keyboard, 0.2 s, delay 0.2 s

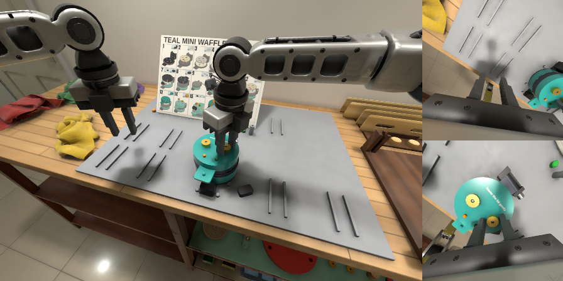R 39 297 307, 0 100 0, 75 0 66, 32. L -213 254 321, 0 100 0, 99 0 12, 32. Base. Head 1 42. Camera 404, 0 67 74, 100 0 0

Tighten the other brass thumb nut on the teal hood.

R> e19 x12
